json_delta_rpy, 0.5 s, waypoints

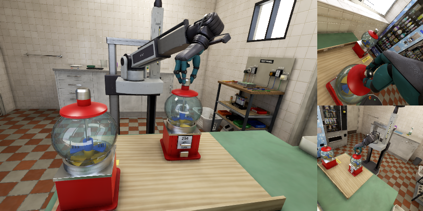R 679 187 313, 1 1 -100, 33 -94 -1, 23, tips 16 28 122, 24 66 123, 6 67 123, -8 28 64, -17 31 56. Base. Camera 1234 -17 401, -93 17 -32, 16 98 6

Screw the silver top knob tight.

{"arm": {"position": {"x": -0.3, "y": 1.1, "z": 0.7}, "rotation": {"roll": -0.4, "pitch": 0.7, "yaw": -10.6}, "grip": 0.09, "thumb": {"thumb_x": 1.5, "thumb_y": 15.0, "thumb_z": -4.5}, "index": {"index_x": -2.0, "index_y": -12.5, "index_z": -2.5}, "middle": {"middle_x": 0.0, "middle_y": -7.5, "middle_z": -2.5}, "ring": {"ring_x": -0.1, "ring_y": 0.1, "ring_z": -1.2}, "little": {"little_x": 0.4, "little_y": 0.0, "little_z": 0.4}}, "base": {"forward": 0.0, "left": 0.1, "turn_left": 0.0}}
